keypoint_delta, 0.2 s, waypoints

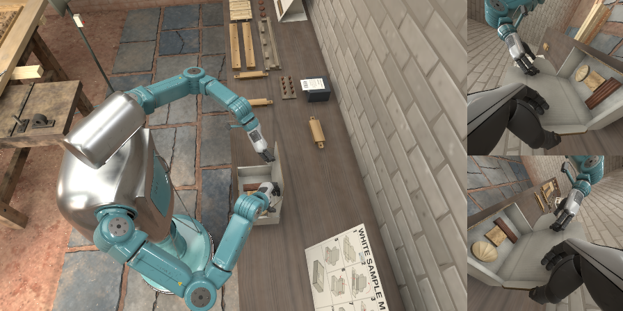R 87 1025 466, 45 89 -3, 18 -5 98, 47, tips 15 15 125, 21 78 126, 4 76 125. L 76 1026 680, 44 89 9, -28 5 96, 48, tips 14 -14 124, 21 -78 125, 4 -77 125. Base. Camera 2058, -5 83 55, 100 6 0

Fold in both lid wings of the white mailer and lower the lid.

R493507521502491483516495470t504502500i500500500m499504501 L496507479499492516512495530t504498500i500500500m499496501 B500500500
